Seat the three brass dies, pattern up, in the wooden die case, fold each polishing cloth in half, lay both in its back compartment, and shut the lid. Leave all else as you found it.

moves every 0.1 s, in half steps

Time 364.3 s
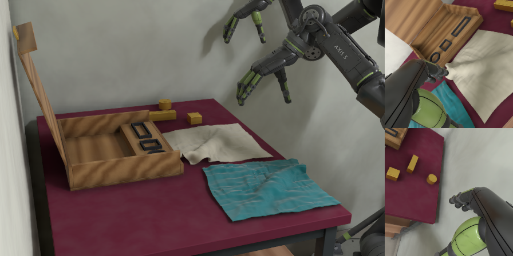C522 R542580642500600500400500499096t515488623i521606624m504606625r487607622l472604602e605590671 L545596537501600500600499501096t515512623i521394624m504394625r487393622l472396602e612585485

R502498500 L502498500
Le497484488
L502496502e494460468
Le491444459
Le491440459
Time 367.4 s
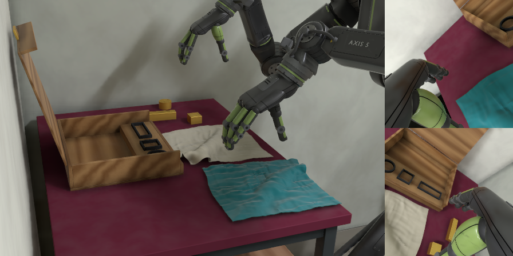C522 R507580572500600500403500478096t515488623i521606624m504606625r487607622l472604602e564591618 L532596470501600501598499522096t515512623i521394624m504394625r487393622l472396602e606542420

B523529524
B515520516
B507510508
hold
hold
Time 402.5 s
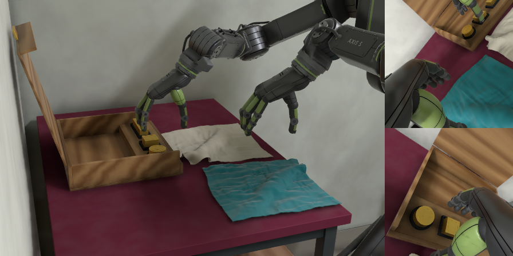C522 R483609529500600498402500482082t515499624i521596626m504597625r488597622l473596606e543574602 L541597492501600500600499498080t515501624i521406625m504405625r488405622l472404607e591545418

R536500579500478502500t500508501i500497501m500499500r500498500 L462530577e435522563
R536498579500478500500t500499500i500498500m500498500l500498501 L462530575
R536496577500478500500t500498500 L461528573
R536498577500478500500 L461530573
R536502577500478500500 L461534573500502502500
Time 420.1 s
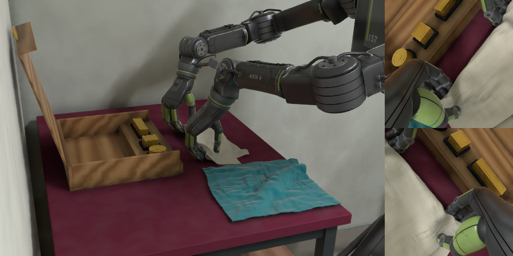C522 R495628574525597508426524437025t515526624i521566625m504566626r488566621l472568609e558569634 L511629531525596509597475497026t515474625i521434625m504434625r487434621l472433610e568564463

Rt500499500i500501500 Li500499500
Lt500498500
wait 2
R502496500 L502496498
R502494500 L502492498
R504486500500500502500 L504486500498500502500
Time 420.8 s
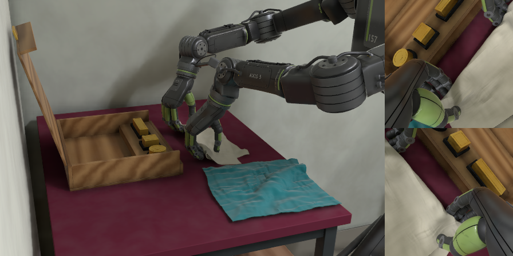C522 R495628574524597508426524437025t515527624i521567625m504566625r488567621l473569610e558569635 L511628531525596509597475497025t515473625i521433625m504433626r487433621l472432610e568564463

R506478500498502504500 L506480500498500504500
R514472503497502508500 L512472503497502510500
R527472508495502514500t500504500i500497500m500497500r500497500l500497500 L521470506495504514500t500496500i500503500m500504500r500503500l500504500
R541482513494506521500t500505500i500495500m500496500r500495500l500495500 L533480510493506519500t500494500i500504500m500506500r500505500l500506500
R551494514494508523500t500505500i500495500m500496500l500495500 L541494511494510523500i500504500l500506500
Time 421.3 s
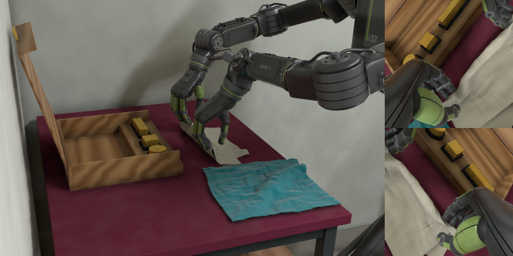C522 R500623575514599504422514438020t515530624i521564625m504564625r488564622l473567610e565565643 L514623532515599505599485495019t515470625i521435625m504436626r487436622l472435610e568561460

R551502512494506521500t500504500i500495500m500495500r500495500l500494500 L541502513496512522500t500495500i500504500m500506500r500505500l501506500e505504488
R545508511493506519500t500504500i500495500m500495500r500495500l500494500 L537508511495510518500t500495500i500504500m500506500r500505500l501506500e504504494
R531514506495504512500t500504500i500495500m500495500r500495500l500494500 L525514506497506512500t500495500i500504500m500506500r500505500l500506500
R516520501t499504500i500495500m500495500r500495500l500494500 L512522501t500495499i500504500m500506499r500505500l500506500
R506522500t499504500i500495500m500495500r500495500l500494500 L504522498t500495499i500505500m500506499r500505500l500506500
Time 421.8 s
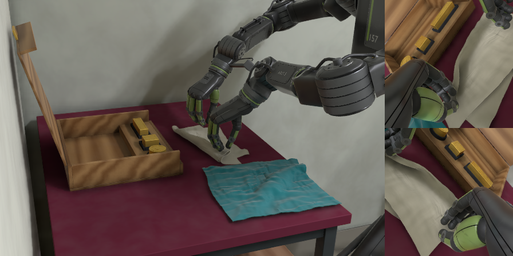C522 R509627578500600499419500441005t515536624i521556626m504556625r488556622l472557610e574561651 L521627535501600501599499488003t515462624i521442625m504446625r487444622l472445610e569564458

R504520500t500504500i500494500m500495500r500495500l500494499 L502520498500500500500t500495500i500505500m500505500r500505500l500506500
R504514498t500505500i500495500m500495500r500495500l500497499 L502518500i500505500m500504500r500505500l500505499
R504512498t500505500r500497500 L504514500t500497500i500505500m500505500r500505500
R502508500t500504499i500496499m500499500 L502508500t500495500i500505500r500505500
R502504500t501513495i499492497m500496498 L502506498i500506499
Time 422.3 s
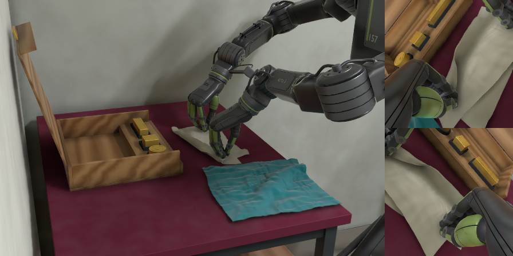C522 R509631578500600499419500441000t515541625i521551626m504551625r488551622l472553609e574563650 L521631535501600501599499488000t515459625i521448626m504452626r487452622l472451609e570566459

Rt502517493i499490496m500495498 Lt500494499i500506498
Rt504527487i498483492m501492496r500496500l500496500 Lt501490496i499507497m500504498
Rt505533482i497479490m501491496 Lt502474490i498515494m500507497
R502498498m501492495 Lt504462481i497521490m501510494
Lt505461480i497523489m501510494
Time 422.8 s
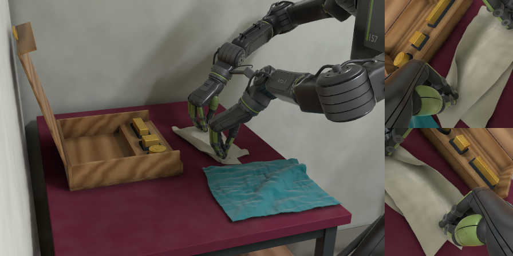C522 R509631578501600499419500441000t514548622i522550626m504549625r488547622l472549609e574563650 L521631535501600501599499488000t514453624i522449626m503454625r487453622l472451609e570567459

Ri496479490m501491495
Rt506529483
hold
R502498500i496481490
Rm503490495
Rt507528484
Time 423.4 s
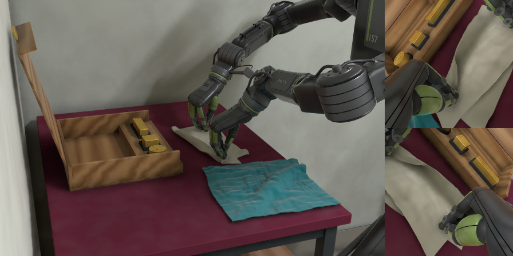C522 R509631578500600499419500441000t514549622i522547625m505550625r488547622l472549609e574563650 L521631534501600501599499488000t515452624i522448626m506454625r487453622l472451609e570567459

hold
hold
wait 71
R500498500 L498498498
R496498500 L496496496
R492498503500498502500 L489496493500498500500
